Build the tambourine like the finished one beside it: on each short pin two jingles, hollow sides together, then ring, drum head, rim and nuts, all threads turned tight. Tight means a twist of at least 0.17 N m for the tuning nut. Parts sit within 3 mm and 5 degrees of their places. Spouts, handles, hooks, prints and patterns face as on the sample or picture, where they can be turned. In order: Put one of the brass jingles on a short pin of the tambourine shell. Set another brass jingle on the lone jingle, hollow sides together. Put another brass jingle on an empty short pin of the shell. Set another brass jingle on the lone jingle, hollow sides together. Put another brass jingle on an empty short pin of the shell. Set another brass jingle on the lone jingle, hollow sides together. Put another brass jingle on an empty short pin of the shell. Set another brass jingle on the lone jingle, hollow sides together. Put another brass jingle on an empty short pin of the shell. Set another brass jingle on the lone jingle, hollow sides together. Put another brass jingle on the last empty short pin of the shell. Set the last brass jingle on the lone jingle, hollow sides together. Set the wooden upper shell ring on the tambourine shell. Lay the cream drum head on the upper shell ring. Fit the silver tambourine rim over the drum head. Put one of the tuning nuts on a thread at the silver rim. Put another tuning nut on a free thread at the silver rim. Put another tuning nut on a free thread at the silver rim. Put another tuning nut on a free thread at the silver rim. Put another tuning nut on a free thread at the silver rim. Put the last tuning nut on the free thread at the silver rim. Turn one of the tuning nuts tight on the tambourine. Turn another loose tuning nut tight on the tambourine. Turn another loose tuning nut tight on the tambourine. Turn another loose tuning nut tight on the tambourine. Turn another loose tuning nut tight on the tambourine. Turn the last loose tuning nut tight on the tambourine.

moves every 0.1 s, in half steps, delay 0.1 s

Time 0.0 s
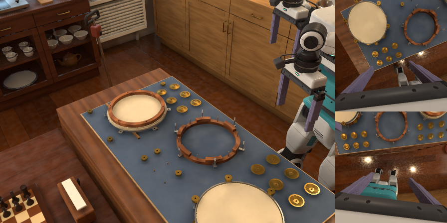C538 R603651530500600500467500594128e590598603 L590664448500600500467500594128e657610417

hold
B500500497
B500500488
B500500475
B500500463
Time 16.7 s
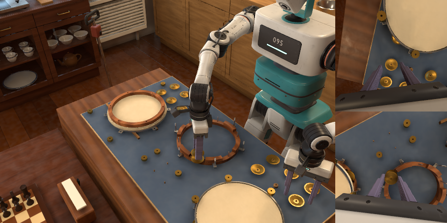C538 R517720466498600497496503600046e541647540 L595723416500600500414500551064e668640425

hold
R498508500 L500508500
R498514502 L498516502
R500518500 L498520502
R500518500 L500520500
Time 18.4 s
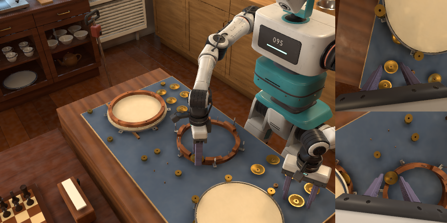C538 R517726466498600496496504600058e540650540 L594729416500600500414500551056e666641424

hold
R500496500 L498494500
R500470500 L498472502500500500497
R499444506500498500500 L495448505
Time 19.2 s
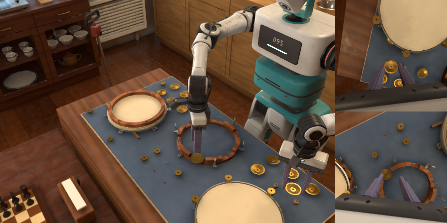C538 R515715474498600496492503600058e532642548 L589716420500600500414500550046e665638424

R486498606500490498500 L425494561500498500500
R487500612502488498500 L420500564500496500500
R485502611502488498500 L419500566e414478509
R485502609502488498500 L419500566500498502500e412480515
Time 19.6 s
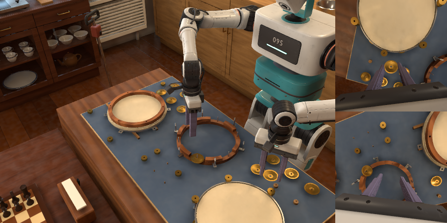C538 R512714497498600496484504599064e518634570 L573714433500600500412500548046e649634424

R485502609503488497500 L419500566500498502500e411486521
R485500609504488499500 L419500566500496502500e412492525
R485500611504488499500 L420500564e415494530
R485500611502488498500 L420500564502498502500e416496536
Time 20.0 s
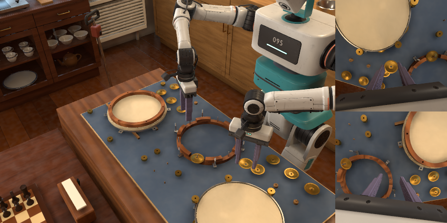C538 R509715520499600497476503597064e512632593 L555714447500600499411500546046e629630428

R483502609502488498500 L418500563502496502500
R483502609502488498500 L419500566
R485500609502488498500 L420500564500498502500
R485500609504488501500 L420500564500498502500
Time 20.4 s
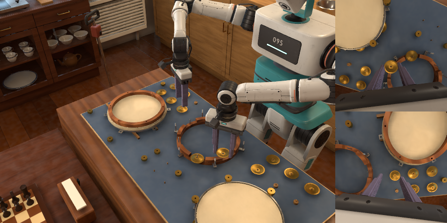C538 R505715544500600497467503594064e513633617 L537715461500600500410500544046e610631437

R485500609504490501500e534508594 L419500566500496502500
R483500609502490498500 L420500564
R483500609502488498500 L420498564500498502500
R485502609502488498500 L417500565500498502500
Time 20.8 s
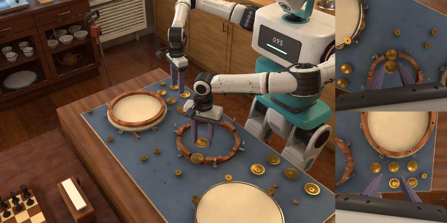C538 R501715568500600498459502591064e520636638 L520714475499600500409500542046e593634452

R487506602504490501500 L423502560500496502500
R487516583504492501500 L433506552
R489524565502492500500 L441510542
R494534544 L459520528
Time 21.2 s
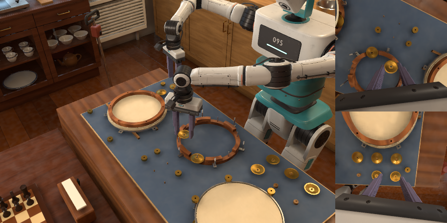C538 R498717588500600499452501588064e531643655 L504715488500600500409500541046e579641473

R497538520502498500500 L481528512500498502500
R499526504 L492524500
R500510498
R500502500 L498500498500500502500
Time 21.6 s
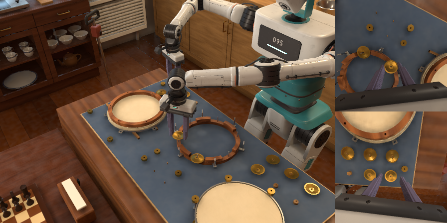C538 R498723592500600500451500587064e533646658 L500720491499600500408499540046e576647485

hold
R500500500
hold
hold
R502510500 L500506502
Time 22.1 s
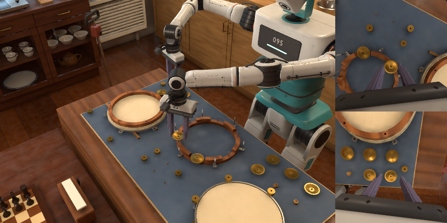C538 R498723592500600500451500587064e533646658 L500720490498600500408499540046e576647484

R502520500 L500514502
R502524500 L500522502
R500524498 L500526500
R500520498 L500528500
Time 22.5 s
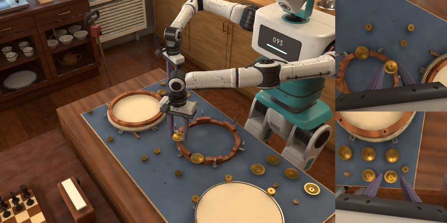C538 R498727593500600500451500587064e533646658 L500723491498600500408498540046e576648484

R500516500 L500524500
L500514500
R500502500 L500506500
hold
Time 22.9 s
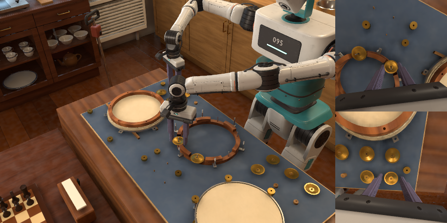C538 R498730592500600500451500587064e533647657 L500728491498600500408499540046e576651485

R500500500500500500480 L500500500500500500511
hold
hold
hold
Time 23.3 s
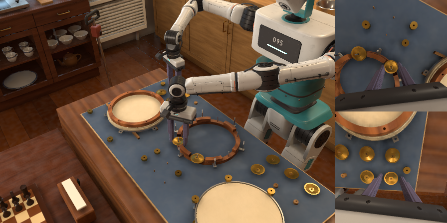C538 R498730592500600500451500587054e533647657 L500728491498600500408499540046e575651485

hold
hold
R500496500500500500494 L500496500
R498472498 L500476500
R499444494 L502454498500502500500
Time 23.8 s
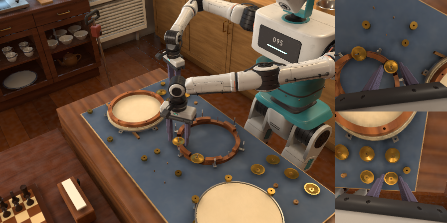C538 R498730592500600500451500587049e533647657 L500727491498600500408499540057e575651485

R501428469500494498500e485478484 L516442491500504500500
R501432441500490498500e466464461 L535440481500506500507
R501458414500484500500e451458437 L555462465500510500500
R500486400500482500500 L574488455500514498500e552456397
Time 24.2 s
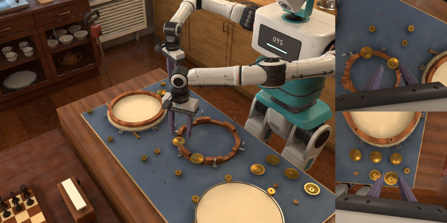C538 R498717586500600500447500585049e529642654 L503716489498600499409498542057e578642475

R500498393500480500500 L583500453500516498500e557464404
R500500391498480500500 L583502453502516498500e561472413
R502500392498480500500 L583502453502516498500
R502500392498480502500 L583500453500516498500
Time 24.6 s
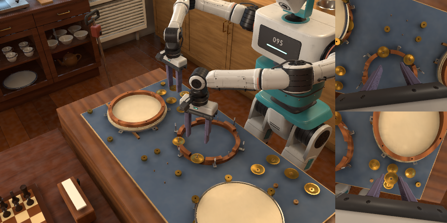C538 R498715563501600501436500576049e518635634 L520714479498600500415498552064e591633454

R500500391498482502500 L582500455500516498500
R500500393498482500500 L582500455501514496500
R502500394500480500500 L581500453499514496500
R502500394500480502500e495498398 L581502453498516498500
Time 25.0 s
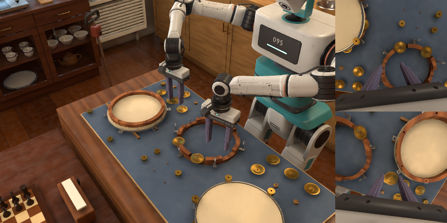C538 R499715540501600500425501566049e512634612 L538714469498600500421498562064e606630440

R500498393498480502500e502500400 L582502455500516498500
R500498393498480502500e509506397 L582500455500516498500
R500500393498480502500 L580500455500516498500
R500500393498482502500 L576504456498514498500e576502474
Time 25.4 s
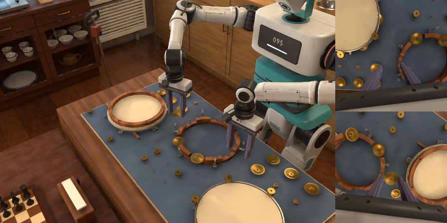C538 R499715516501600501416500554049e512634589 L556714460499600500429499571064e624630430

R501504398500482502500 L564522463498512498500e557508482
R501508408500484502500 L545538475500508498500e538514488
R498522438498488502500 L524542485500504498500e518518492
R498532473 L507534495
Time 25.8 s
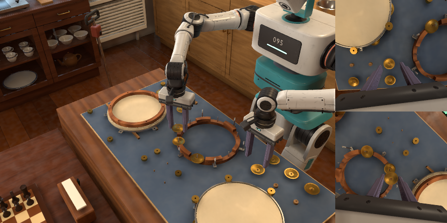C538 R500715494501600501409501542049e519639566 L569719452499600500436499577064e638632426

R495522495 L500518500
hold
R498500502 L500500500
hold
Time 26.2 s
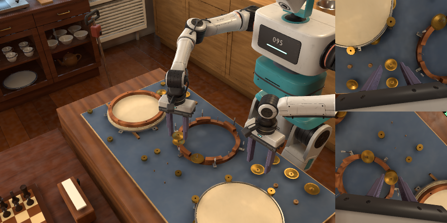C538 R500720490500600500408501540049e521642562 L570723451500600500437500577064e638634425

hold
hold
R502506502 L500508500
R502514502 L500516500
R500518502502500500500 L500520500
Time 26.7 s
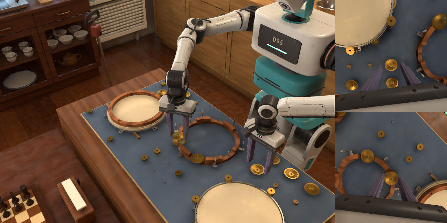C538 R500721491500600500408500540049e521642562 L570724451500600500437500577064e638635425

R500518500 L500520500
R502522498 L500518500
R500524500 L500514500
hold
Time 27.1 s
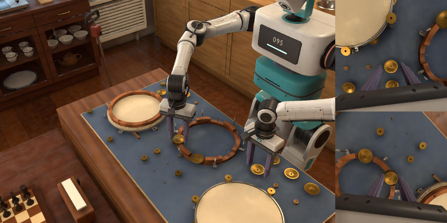C538 R500725491500600501408500540049e521645562 L570729451500600500436500577064e637636425

R500504500 L500502500
hold
R500500500500500500510 L500500500500500500479
R500500500500500500509
hold
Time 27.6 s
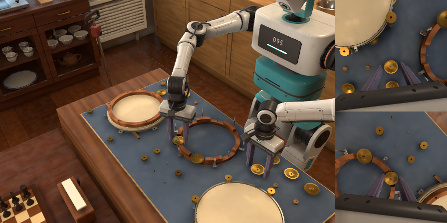C538 R500726491500600500408500540049e521646561 L570729451500600500436500577064e636637425

hold
hold
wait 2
L500500500500500500494
R500486500 L500484502
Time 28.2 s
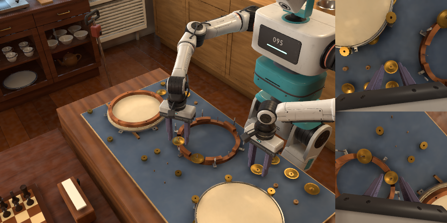C538 R500726491500600500408500540058e521646562 L570729451500600500436500577049e636637425

R500458500 L500458502
R502444519500504500500 L489438514
R507448551500512500500 L471434536500502498500
R508466580500518500506 L450448558e437466525
